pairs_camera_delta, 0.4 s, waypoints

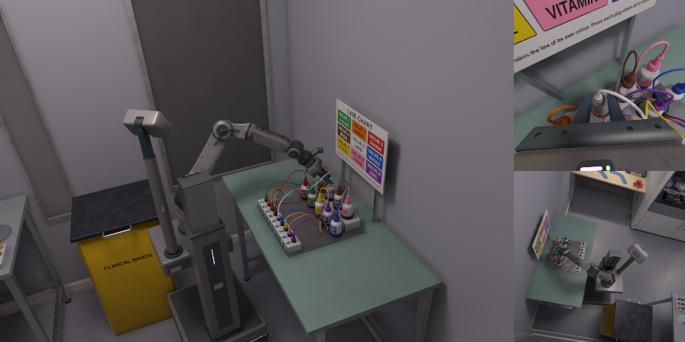R 350 37 2012, 75 61 25, -17 54 -83, 28. Base. Camera 1295, -9 -85 -53

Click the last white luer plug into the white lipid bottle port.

position x=-48 y=-45 z=-27 rotation rx=+1.7 ry=-3.6 rz=+0.6 grip=+1 | base forward=+0 left=+0 turn_left=+0.0
